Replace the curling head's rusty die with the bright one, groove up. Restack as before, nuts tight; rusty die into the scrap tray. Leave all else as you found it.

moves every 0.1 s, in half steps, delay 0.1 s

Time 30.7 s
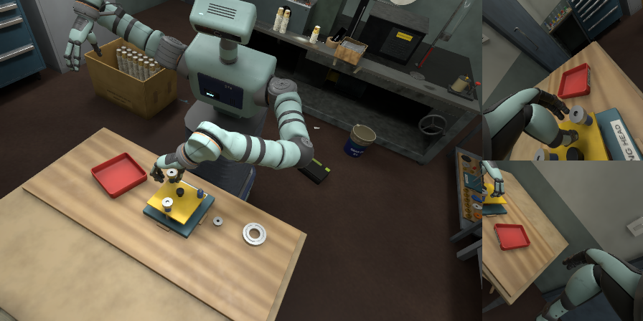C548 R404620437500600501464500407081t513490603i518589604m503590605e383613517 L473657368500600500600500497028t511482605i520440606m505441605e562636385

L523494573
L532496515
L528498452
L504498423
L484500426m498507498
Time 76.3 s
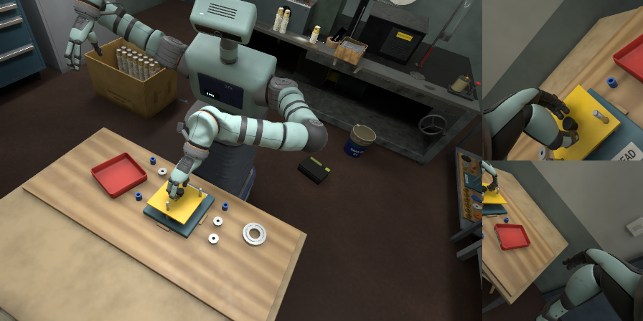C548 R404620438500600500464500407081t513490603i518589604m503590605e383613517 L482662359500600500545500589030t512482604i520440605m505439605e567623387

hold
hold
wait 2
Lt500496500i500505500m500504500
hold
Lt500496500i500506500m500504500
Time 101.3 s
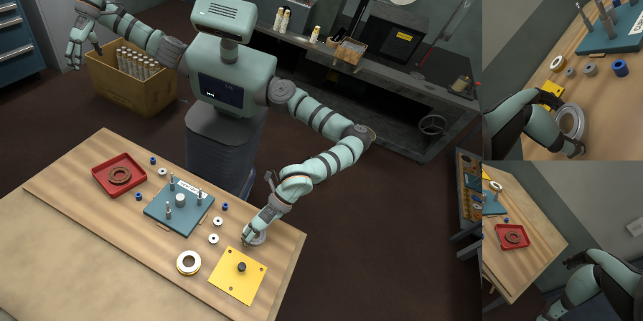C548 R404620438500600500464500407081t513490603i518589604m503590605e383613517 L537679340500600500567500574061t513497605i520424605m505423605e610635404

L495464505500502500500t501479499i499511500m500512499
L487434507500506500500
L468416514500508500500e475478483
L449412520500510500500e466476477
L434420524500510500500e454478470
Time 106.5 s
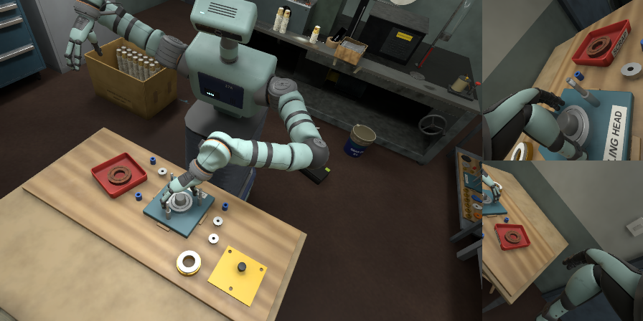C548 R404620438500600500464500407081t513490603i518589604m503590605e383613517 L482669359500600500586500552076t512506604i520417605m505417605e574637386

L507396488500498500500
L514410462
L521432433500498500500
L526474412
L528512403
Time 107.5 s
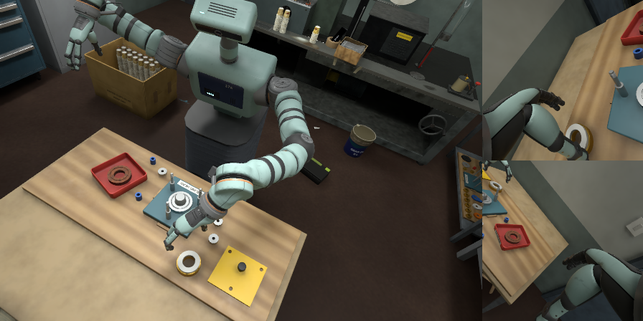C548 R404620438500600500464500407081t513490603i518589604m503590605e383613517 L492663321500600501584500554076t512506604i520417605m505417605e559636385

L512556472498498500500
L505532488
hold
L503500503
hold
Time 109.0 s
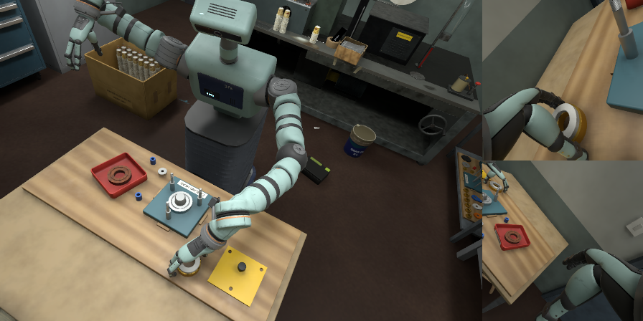C548 R404620438500600500464500407081t513490603i518589604m503590605e383613517 L493679317500600500584500555076t512506604i520417605m505417605e560643385

L500498502500500498500
Lt501494500i500505500m500506500
L503496503t501488500i500511500m500511500
Lt500496501i500501500m500502500
Lt500490500i500504500m500505500
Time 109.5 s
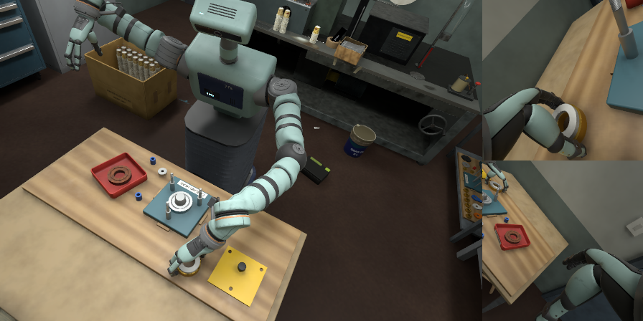C548 R404620438500600500464500407081t513490603i518589604m503590605e383613517 L493679317501600500584500555061t513497605i520424606m505424605e559643385

Lt500497500i500503500m500501500
Lt500499499i500503499m500501500
Lt500502500i500499500
Lt500493500i500502500m500504500
Lt501484499i499507500m500509499
Lt501479498i499510500m500512499
L501480506
L500450510t501479497i499511499m500513498
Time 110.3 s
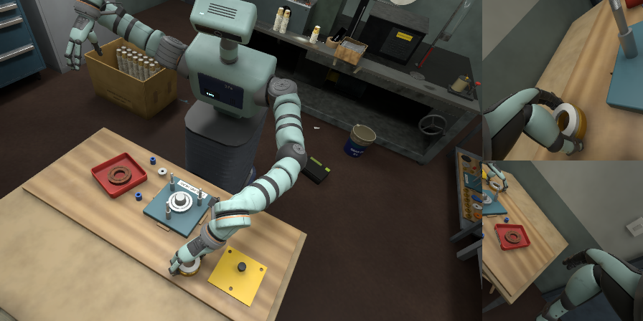C548 R404620438500600500464500407081t513490603i518589604m503590605e383613517 L493678317501600500584499555055t513493605i520426605m505426605e559643385

L495422522i499511500
L491406539
L489408556t501480498i499510500m500511498
L484418570500502502500t501483499i499509500m500510499
L478434581t501485499i499507500m500509499
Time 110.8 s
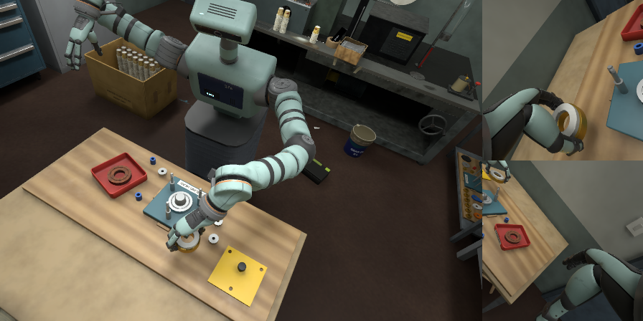C548 R404620438500600500464500407081t513490603i518589604m503590605e383613517 L490656328500600499584500554054t513494605i520427606m505426605e564633386

L476446590500502500500t501486499m500508499e520468506
L475462594t501484499e518470506
L474478599502502500500t501483499i499508500m500509499
L477510592t500482499
L483546574t500481498m500510499
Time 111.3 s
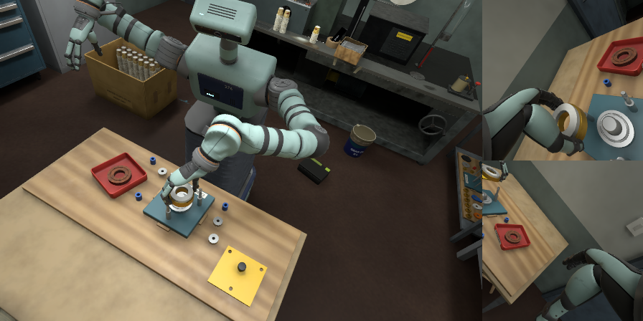C548 R404620438500600500464500407081t513490603i518589604m503590605e383614517 L483650353501600499585500553055t513494605i520427606m505426605e571626387

L489564548502502501500t500479497i499510499m500511498
L497558521
L501540506t501479497
Lt501481498i499509500
L501498504t501485499i500507500m500508499
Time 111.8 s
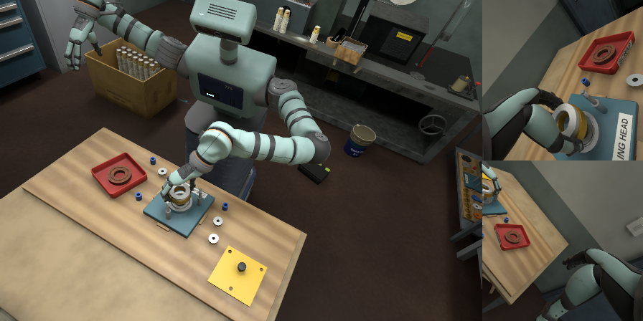C548 R404620438500600500464500407081t513490603i518589604m503590605e383614517 L482664359500600500585500553054t513494604i520427605m505426605e573632387

Lt500489499i500505500m500506499
Lt500491500i500504500m500505499
L502496501t500492500i499503500
Lt500492500
L502498501498500499500t500487499i499505500m500506499
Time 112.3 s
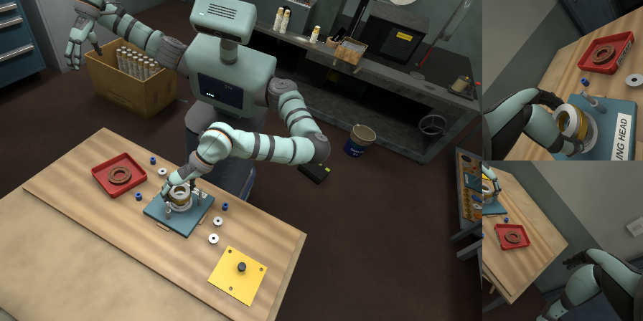C548 R404620438500600500464500407081t513490603i518589604m503590605e383614517 L482664359500600500585500552056t513495605i520427605m505426605e573633386

L504502501497500497500t501481498i500508500m500509499
L504510501t501479498i500509500m500510499
L502518501t501482499i499508500
L502524501t500485499i499507500m500508499
L502524501498500500500t500487499i499506500m500507499
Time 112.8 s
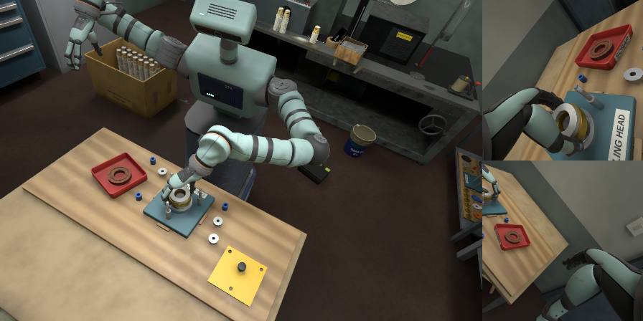C548 R404620438500600500464500407081t513490603i518589604m503590605e383614517 L482668359502600499585499552055t513494605i520427605m505426605e573635386

L502514501t500488499i499505500
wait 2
Lt500489499i500505500m501506499
L502498501t500491500i500504500m500505499
Lt500497500i500501500m500502500
Lt500501500i500499500m500499500
Lt500501500i500499500m500499500
Lt500502500i500498500m500498500
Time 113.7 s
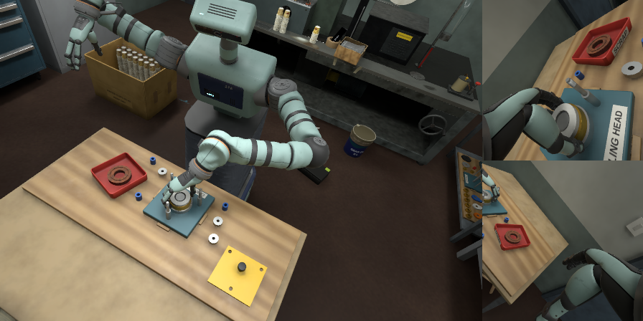C548 R404620438500600500464500407081t513490603i518589604m503590605e383614517 L482671359502600498585500552058t513496604i520425605m505425605e574636386

Lt500502500i500497500m500498500
Lt500506500i500494500m500494500
Lt500509500i500492500m500492500
Lt500507500m500494500
hold
L500492502
L500472502
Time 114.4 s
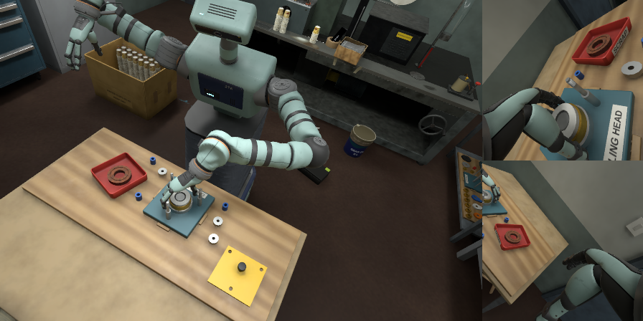C548 R404620438500600500464500407081t513490603i518589604m503590605e383614517 L482671359502600498585500552076t513505604i520416605m505417605e573636386

L503452503
L503446503
L502454501
L500472500
L500490502
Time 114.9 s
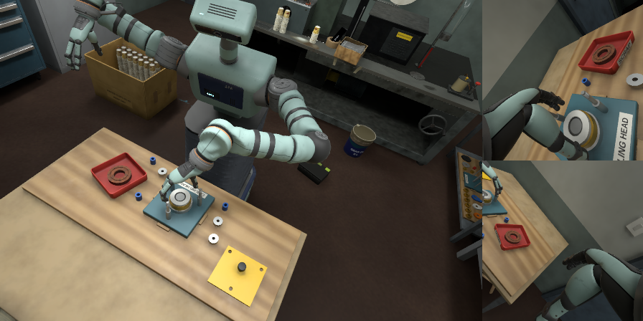C548 R404620438500600500464500407081t513490603i518589604m503590605e383614517 L482660359502600498585500552076t513505604i520416605m505417605e572631387

hold
hold
L513480493500492500500t500496500i500503500m500503500
L526466479500482500500t500491500i500509500m500508500
L548472458500478502500t500488500i500512500m500512500
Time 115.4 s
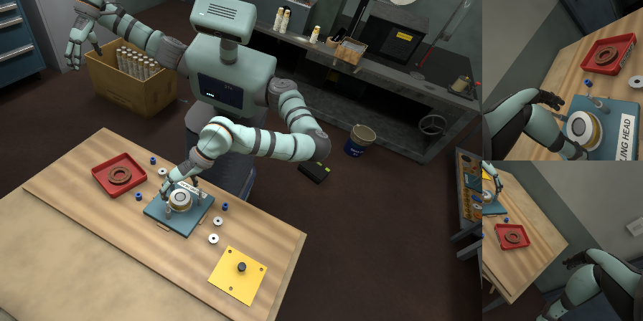C548 R404620438500600500464500407081t513490603i518589604m503590605e383614517 L483659358502600498584500555075t513504604i520417605m505417605e573630387

L568486439500476502500t500488500i500512500m500512500
L579498428500478500500t496488500i500512500m500512500
L585504418500480498500t484488501i500512500m500512500
L582516421500484500500t492489500i500505500m500505500
L578516428498484500500t498497500i500504500m500504500
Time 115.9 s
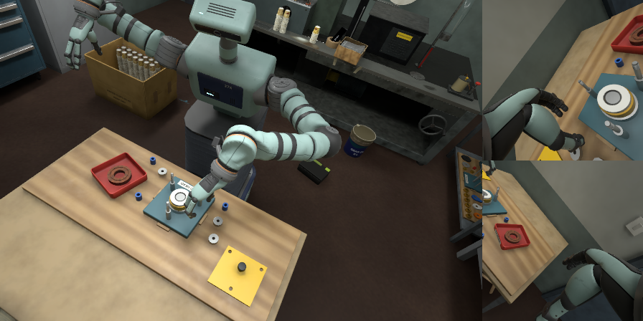C548 R404620438500600500464500407081t513490603i518589604m503590605e383613517 L502656339501600500569499572037t514487605i520437605m505437605e583630389

L575516435498482500500t499497500
L573520435500480500500
L571530436500480500500t500491498i499505499m500505499
L566538439498478500500t500499500i500501500m500501500e501514498
L549536455498478500500
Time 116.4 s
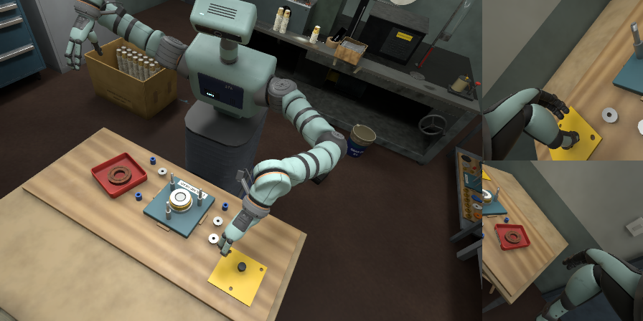C548 R404620438500600500464500407081t513490603i518589604m503590605e383613517 L521664320500600500555500583026t513480604i520441605m505441605e587634390

L531528474500482500500
L512514491500488500500i500499500
hold
L500498502
hold
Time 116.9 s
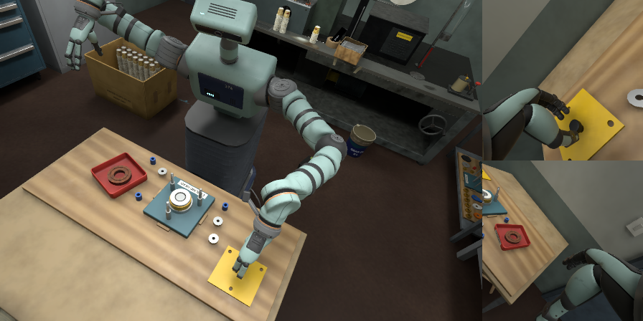C548 R404620438500600500464500407081t513490603i518589604m503590605e383613517 L527669315500600500545500589030t513482605i520440605m505440605e587635390

L501500504
L501512504
L500528502
L500534502
L500530502
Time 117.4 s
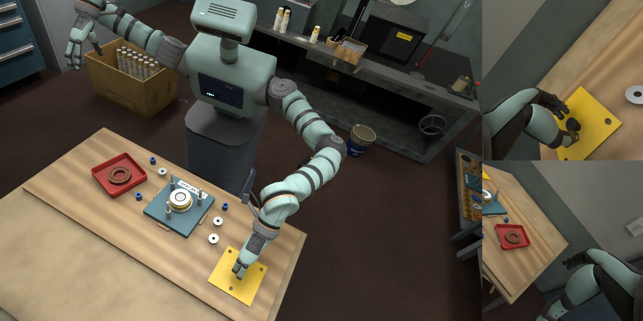C548 R404620438500600500464500407081t513490603i518589604m503590605e383613517 L527674315500600500545500589030t513482605i520440605m505440605e588637390

L500516502
hold
hold
hold
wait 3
L499498504
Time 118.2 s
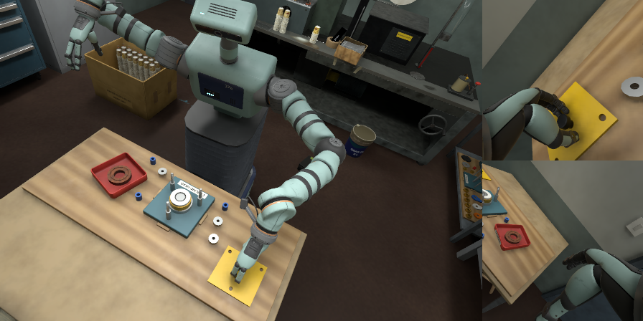C548 R404620438500600500464500407081t513490603i518589604m503590605e383613517 L527678315500600500545500589030t512482605i520440605m505440605e588638390

Lt500499499
hold
L502498501498500500500
hold
Lt500497500i500505500m500505500
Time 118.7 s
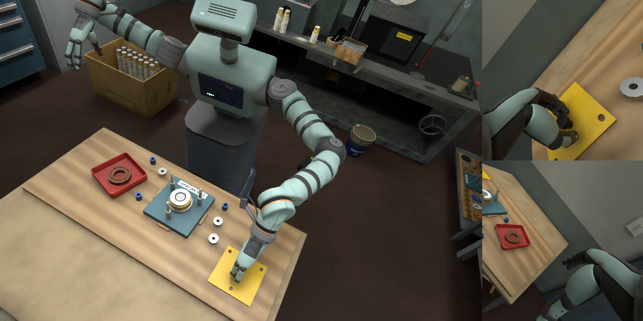C548 R404620438500600500464500407081t513490603i518589604m503590605e383613517 L527678315500600500545500589029t512481604i520440605m505440605e588639390

Lt500497501
Li500505500m500505500
Lt500497500i500505500m500505500
L500498502t500495500i500505500m500505500
Lt500495500i500505500m500505500
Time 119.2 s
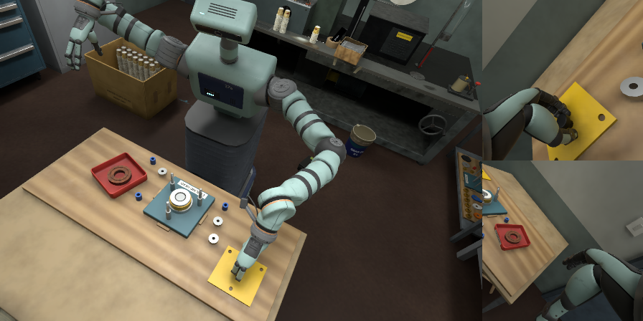C548 R404620438500600500464500407081t513490603i518589604m503590605e383613517 L527678315500600500545500589017t513478605i520447605m505447605e588639390

Lt500495500i500505500m500505500
Lt500495500i500505500m501500500
Lt500494500i500501500
Lt500497499i499502499m500503499
Lt501493498i499504499m499506498
Lt501489496i498507498m499509497
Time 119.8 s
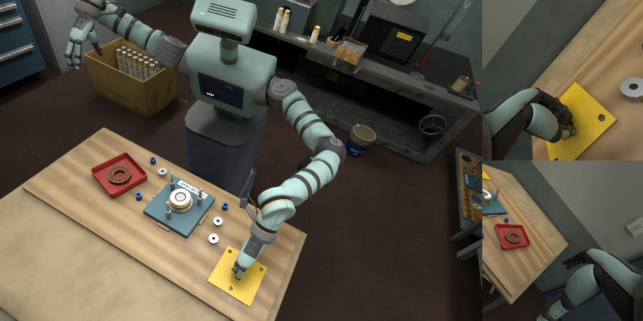C548 R404620438500600500464500407081t513490603i518589604m503590605e383613517 L527677315500600500545500589011t513473605i520450606m506449606e588638390

L499480504t501488496
L494448510t501487496i499507498m500508497
L482420521
L464410539
L447418556
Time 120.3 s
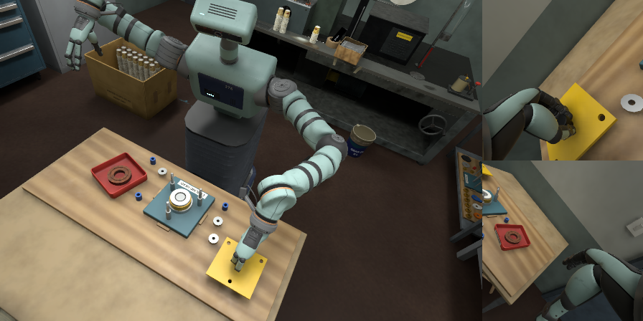C548 R404620438500600500464500407081t513490603i518589604m503590605e383613517 L522664319500600500545500589008t513473604i521452606m505451606e587632390

L435436565
L428450570
L427460575
L425468575e464470496
L424474578
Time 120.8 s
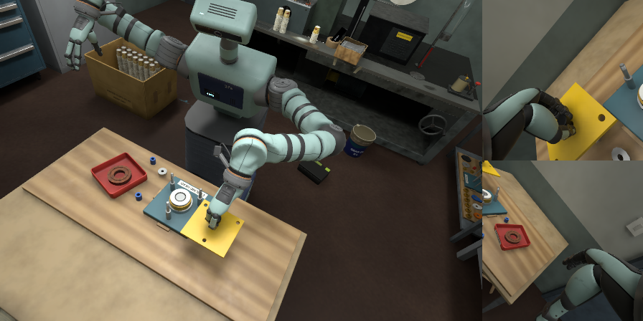C548 R404620438500600500463500407081t513490603i518589604m503590605e383613517 L503652338500600499545500589008t513473604i521452606m505451606e580624390

L422480580
L424486578
L432492568
L447500554
L468502536
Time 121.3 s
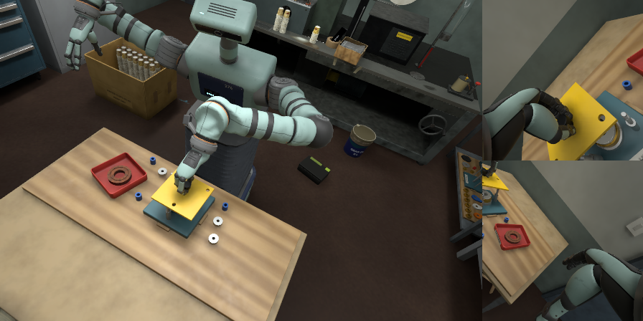C548 R404620438500600500463500407081t513490603i518589604m503590605e383613517 L485649356500600499545500589008t513473604i521452606m505451606e570619389

L490498517
hold
hold
hold
hold
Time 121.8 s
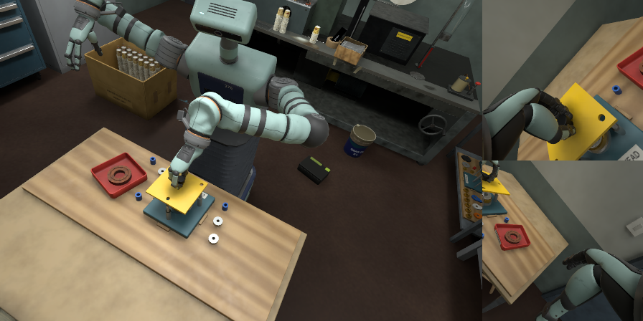C548 R404620438500600500464500407081t513490603i518589604m503590605e383613517 L482650359500600500545500589008t513473604i521452606m505451606e567618389

hold
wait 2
L502504501496502501500
L502510501t501489497i498505498
L502506501496502501500
L502500501t501490497m499507497
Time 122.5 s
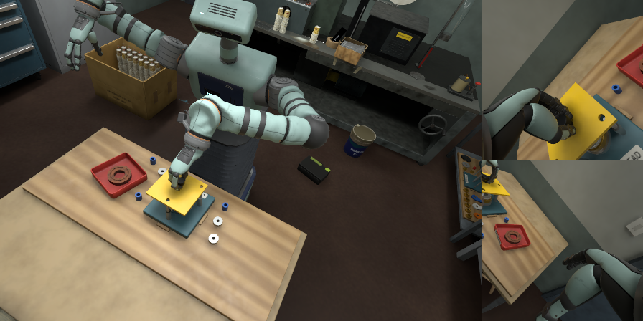C548 R404620438500600500464500407081t513490603i518589604m503590605e383613517 L482652359500600498546502589008t513473604i520452606m505451606e567619389

Li499505498
hold
Lt500490497m500506497
L500496502500502500500
L500496502502504500500
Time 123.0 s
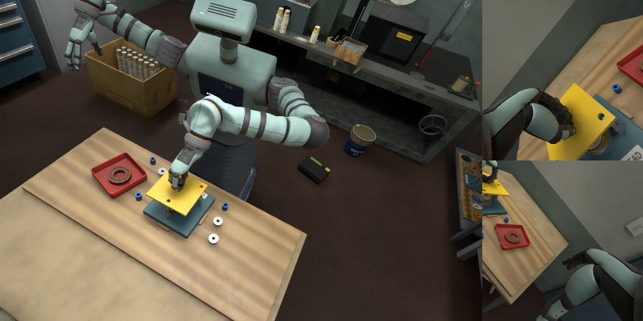C548 R404620438500600500464500407081t513490603i518589604m503590605e383613517 L482652359500600497547503588008t513473604i520452605m505451606e567620388

L500496502500504500500t500491497
hold
hold
L503504503
L505512503
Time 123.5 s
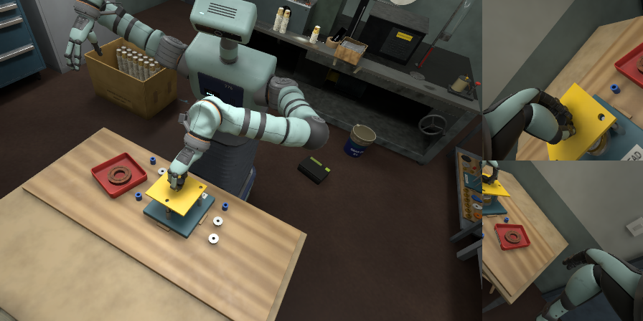C548 R404620438500600500464500407081t513490603i518589604m503590605e383613517 L481653359500600497549502587008t513473604i520452605m505451606e567620388

L504508501502498500500
L502500501
hold
hold
L502516501
L502536501
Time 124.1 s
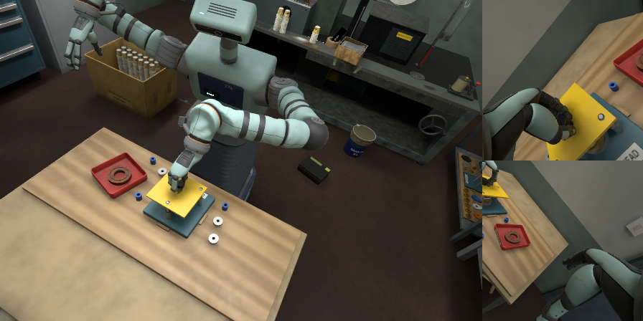C548 R404620438500600500464500407081t513490603i518589604m503590605e383613517 L482655359500600498548501588008t513473604i520452605m505451606e567621388

L502538501
L502528501
L503512503
L503500503
hold
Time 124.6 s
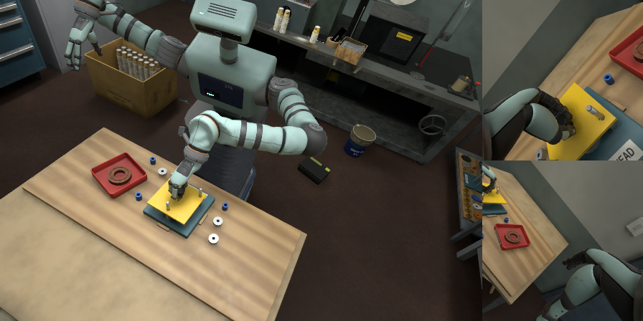C548 R404620438500600500464500407081t513490603i518589604m503590605e383613517 L482663359500600498548501588008t513473604i520452605m505451606e568625387

hold
L502498501t499493498i500503499m500505498
Lt500498500i500501500m500502500
Lt500501500i500499500m500499500
Lt500501500i499499500m500499500
Lt500502500i500498500m500498500
Lt500503500i500498500m500497500
Lt500506500i500492500m500492500
Lt500511500i500489500m500488499
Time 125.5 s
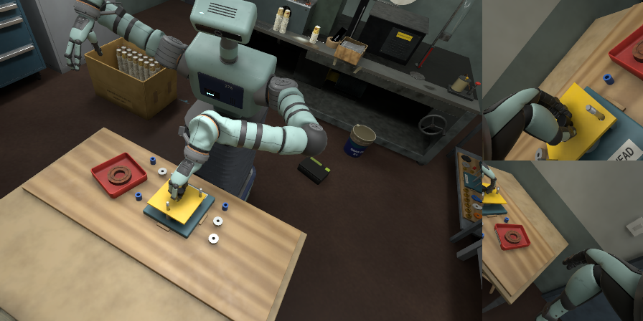C548 R404620438500600500464500407081t513490603i518589604m503590605e383613517 L482663359500600498548501588016t513476604i520448606m505447606e568625387

Lt500512500i500491500m500492500
Lt500510500
Lt500507500
Lm500501500
L502492501t500502500
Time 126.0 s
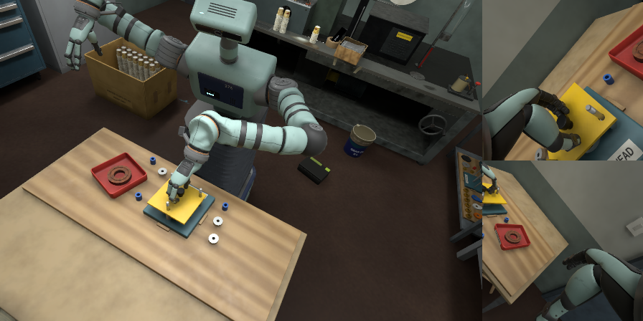C548 R404620438500600500464500407081t513490603i518589604m503590605e383613517 L482664359500600498548501588036t513488604i520439606m505439606e568625387

L502470501t500498500i500501500
L500444502498502500500t500492500i499503500m500503499
L486432503500506500500t501488499i499505499m500504498
L469436507500512500500t500496500i500499500m500499500
L445474509500516500500
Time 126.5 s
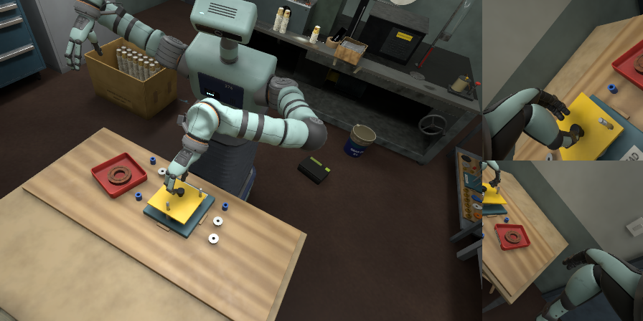C548 R404620438500600500463500407081t513490603i518589604m503590605e383613517 L478651360500600498552501585025t513480604i519443605m505442604e564620388

L426516509502516500500
L422542510502514500500
L427552511500512502500
L435558511499512502500
L445562511500514502500
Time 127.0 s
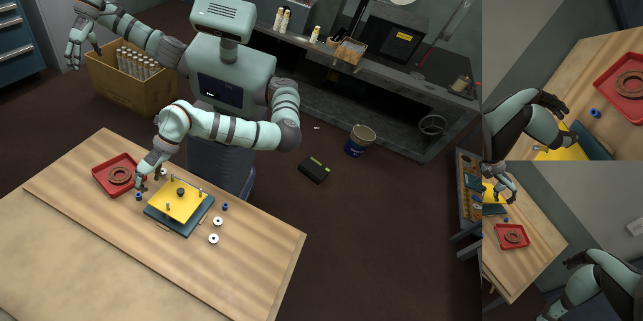C548 R404620438500600500464500407081t513490603i518589604m503590605e383613517 L458662362501600500563500578030t513482604i520440605m505439605e547627388

L461554509500512502500
L477540506500510502500
L492520502
L500504502
hold
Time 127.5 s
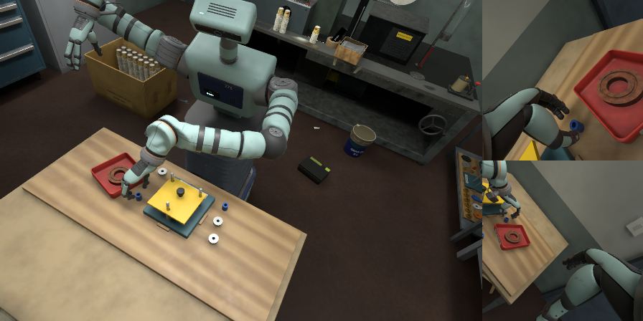C548 R404620438500600500464500407081t513490603i518589604m503590605e383613517 L451671363500600501569499573030t513482604i520440605m505439605e542634388

hold
L502510501
L502522500498502500500
L502526500
L502522501
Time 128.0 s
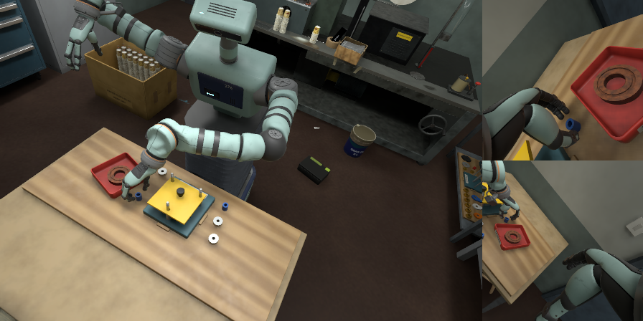C548 R404620438500600500463500407081t513490603i518589604m503590605e383613517 L451675363500600500569500572030t513482604i520440605m505439605e542635387

L502510501
L502500501
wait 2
Lt500495500i500506500m500506500
Lt500490500m500511500
Lt500490500i500506500m500505500
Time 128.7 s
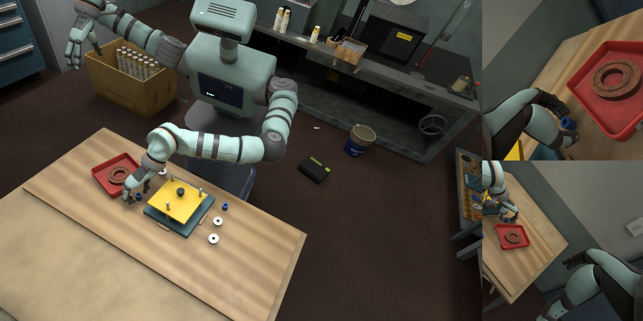C548 R404620438500600500464500407081t513490603i518589604m503590605e383613517 L451677363500600500569500572028t513481604i520441606m505440605e542637387

Lt500496500i500506500m500506500
Lt500497500
Lt500499499i500501499m500503499
Lt500494498i499502499m500503498
Lt500493498
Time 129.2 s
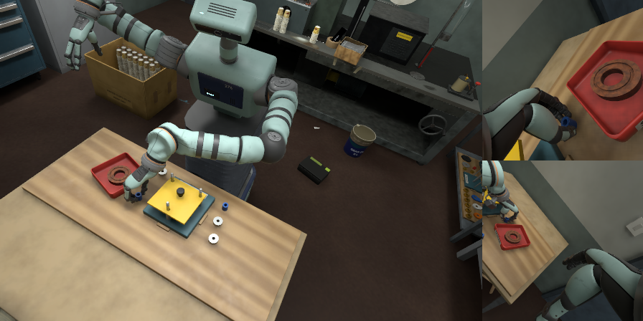C548 R404620438500600500464500407081t513490603i518589604m503590605e383613517 L451677363500600500569500572013t513474604i520448605m505448606e542637387

L504482501t500492498i499503499m500504499
L508454498m500504499
L517432492i500504499
L529418485
L545418475i500503499
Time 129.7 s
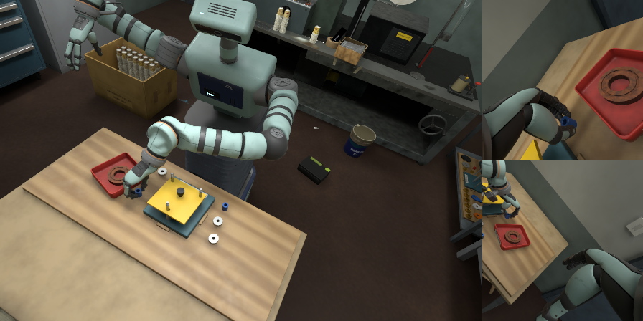C548 R404620438500600500464500407081t513490603i518589604m503590605e383613517 L453667361500600500569500572011t513473604i520449605m505448606e545631387

L558428466
L566440458
L571454454t501492498i499503499m500505498
L566472460t501491498i499504499
L554490467m500506498
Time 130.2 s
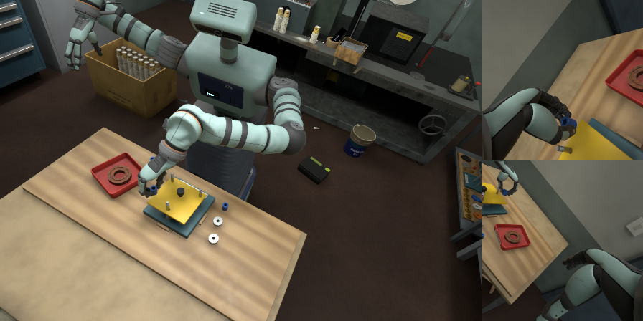C548 R404620438500600500464500407081t513490603i518589604m503590605e383613517 L470651350500600500569500572011t513472604i520449605m505448606e557626387

L534498480500498500500t501491497
L517498492
hold
hold
L501498504
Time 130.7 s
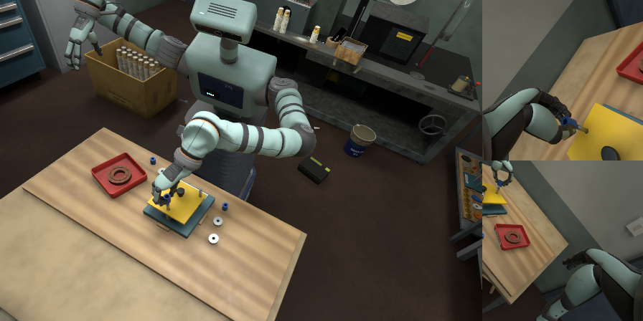C548 R404620438500600500464500407081t513490603i518589604m503590605e383613517 L476651346500600500569500573011t514472604i520449605m506449606e560626386

L501504504
L503512503
L503522503e501508498
L502532501
L502536501
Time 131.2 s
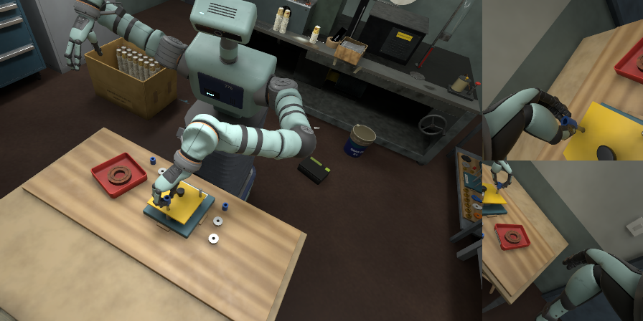C548 R404620438500600500464500407081t513490603i518589604m503590605e383614517 L475655347500600500569500573011t513472604i520449605m506449606e561628386

L502532501
L502522501
L503508503
hold
L502498501
